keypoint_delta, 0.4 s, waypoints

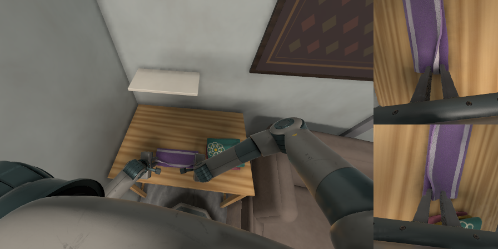R 52 827 305, -7 89 46, 6 -46 89, 20. L -186 828 324, 14 86 50, -5 51 -86, 20. Base. Head 14 54. Camera 869, 0 81 58, 100 0 0

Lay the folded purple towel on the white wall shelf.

R497497478497511450498523464 L498495479497514447498526463 B500500500 E501500
